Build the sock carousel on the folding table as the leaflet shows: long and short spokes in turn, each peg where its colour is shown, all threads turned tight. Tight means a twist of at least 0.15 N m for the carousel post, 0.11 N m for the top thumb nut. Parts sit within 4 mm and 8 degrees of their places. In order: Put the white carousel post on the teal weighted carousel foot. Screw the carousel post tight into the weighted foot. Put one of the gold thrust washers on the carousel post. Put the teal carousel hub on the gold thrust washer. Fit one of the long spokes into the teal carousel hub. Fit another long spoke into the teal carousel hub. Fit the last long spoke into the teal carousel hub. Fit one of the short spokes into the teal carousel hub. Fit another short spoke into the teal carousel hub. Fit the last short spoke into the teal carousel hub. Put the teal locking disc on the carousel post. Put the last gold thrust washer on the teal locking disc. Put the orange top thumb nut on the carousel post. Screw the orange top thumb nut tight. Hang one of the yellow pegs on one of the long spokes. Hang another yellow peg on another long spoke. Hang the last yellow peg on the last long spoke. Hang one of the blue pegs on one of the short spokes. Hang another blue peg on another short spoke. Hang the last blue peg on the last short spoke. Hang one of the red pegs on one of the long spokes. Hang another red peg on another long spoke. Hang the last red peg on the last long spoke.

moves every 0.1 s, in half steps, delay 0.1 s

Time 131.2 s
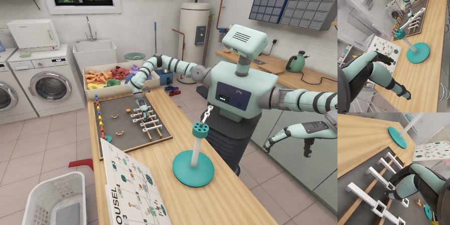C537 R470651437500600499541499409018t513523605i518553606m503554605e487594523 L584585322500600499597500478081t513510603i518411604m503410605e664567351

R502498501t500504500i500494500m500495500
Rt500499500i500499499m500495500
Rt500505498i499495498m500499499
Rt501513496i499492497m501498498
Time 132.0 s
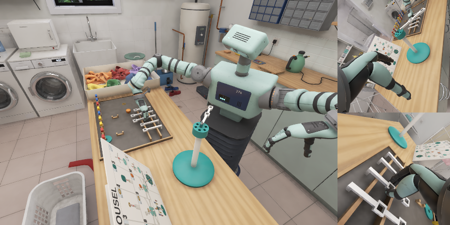C537 R470652437500600500541500409013t513525604i517550606m503551605e487594523 L584585322500600499597500478081t513510603i518411604m503410605e664567351

hold
hold
R504496500
hold
hold
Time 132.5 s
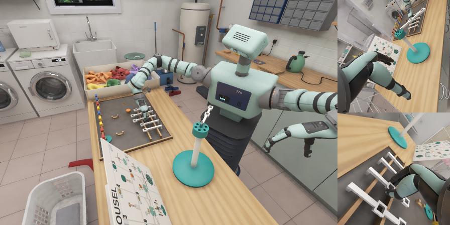C537 R470652437500600500541500409013t513525604i517550606m503551605e487594523 L584585322500600499597500478081t513510603i518411604m503410605e664567351

hold
R502478501
R502452501
R502422501
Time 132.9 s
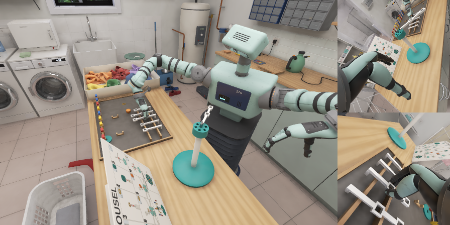C537 R470648437500600500541500409013t513525604i517550606m503551605e487594523 L584585322500600499597499478081t513510603i518411604m503410605e664567351

R505398498
R514386485496504498500
R526386471492508498500
R539394454489510499500
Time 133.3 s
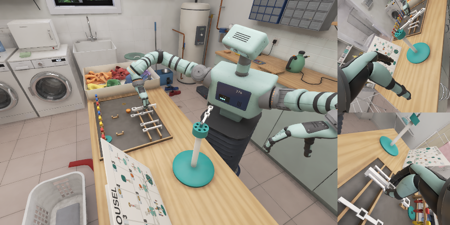C537 R473623433501600497538497408013t513525604i517550606m503551605e488586522 L584585322500600499597500478081t513510603i518411604m503410605e664567351

R548402444487512498500
R554406437486512497500
R555408436483514498500
R556410434483514498500
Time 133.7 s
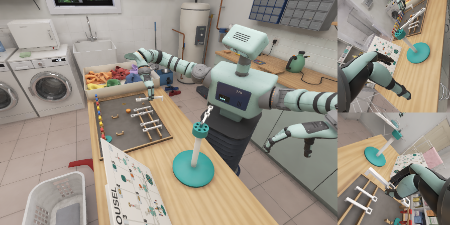C537 R484603419501599487529487405013t513525604i517550606m503551605e484586515 L584585322500600499597499478081t513510603i518411604m503410605e664567351

R555412431483514498500e480486436
R555422422483514498500
R555436413483512498500
R552456401486512497500
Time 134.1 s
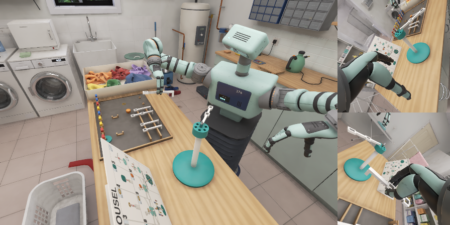C537 R496586402500597476519476405013t513525604i517550606m503551605e480583498 L584585322500600499597499478081t513510603i518411604m503410605e664567351

R549472393487510498500
R548488387487508500500
R543498387488508501500
R540502388489508499500
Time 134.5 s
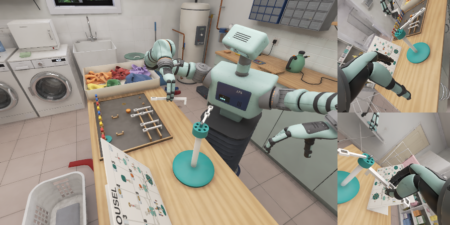C537 R507582377500595469512469406013t513525604i517550606m503551605e481581474 L584585321500600499597499478081t513510603i518411604m503410605e664567351

R539508396489508499500
R528522427491506500500
R514534462
R502526487
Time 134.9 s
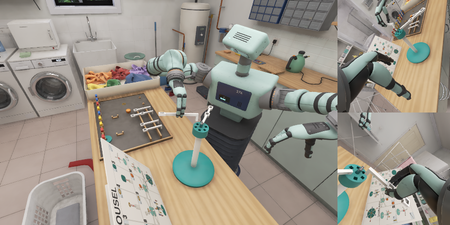C537 R514586360499593464508465407013t513525604i517550606m503551605e485582460 L585585321500600499597500478081t513510603i518411604m503410605e664567351

hold
R500500504
hold
R501500503498502499500
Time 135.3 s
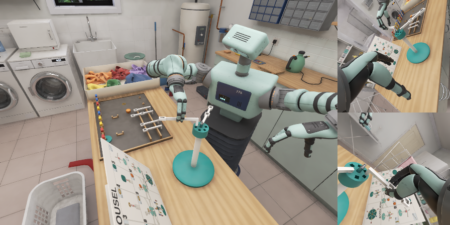C537 R514588359499593464508464407013t513525604i517550606m503551605e485584459 L585585322500600499597500478081t513510603i518411604m503410605e664567351

R498504504496502498500
R496510507496502496500
R496510507
R497506505501502498500
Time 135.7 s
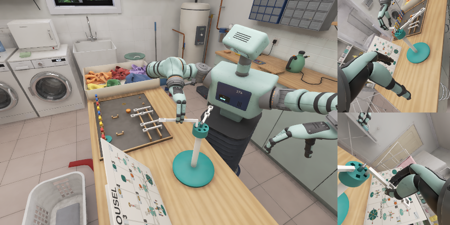C537 R513590360500592461506462408013t513525604i517550606m503551605e484586461 L585585321500600499597500478081t513510603i518411604m503410605e664567351

R501504507503508499500
R504500511504514500500
R503496508518516500500
R501498503530514499500
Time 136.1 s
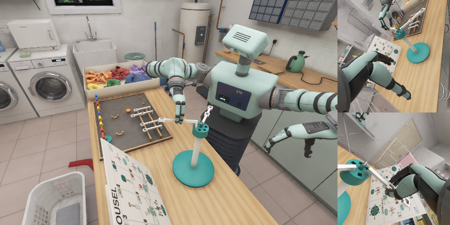C537 R513591361498595468497468405013t513525604i517550606m503551605e485583460 L585585322500600499597500478081t513510603i518411604m503410605e664567351

R502500496532510498500
R501500494530504497500
R500498496518500500500
R502498501506500501500
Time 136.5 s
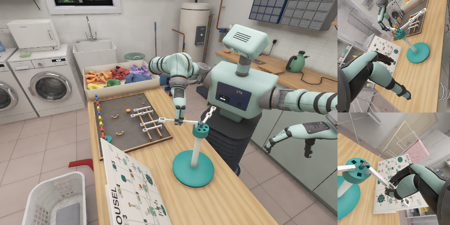C537 R513592360498599488493488401013t513525605i517550606m503551605e489577454 L585585321500600499597500478081t513510603i518411604m503410605e664567351

R500496504
hold
hold
hold
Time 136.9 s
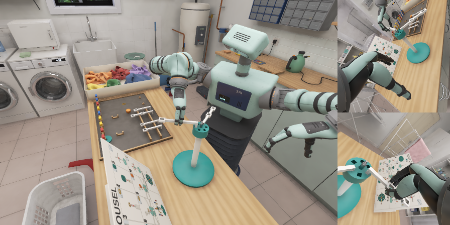C537 R513592360497599489493489401013t513525605i517550606m503551605e490576453 L585585322500600499597500478081t513510603i518411604m503410605e664567351

hold
R501500498509494500500
R499504493516488499500
R501508494
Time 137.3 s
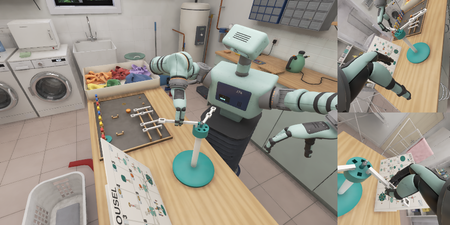C537 R513593359498600495498495400013t513525605i517550606m503551605e491576450 L585585322500600499597500478081t513510603i518411604m503410605e664567351

R500508500503498499500
R498508504499500497500
R497506505499500497500
R498504504499500497500
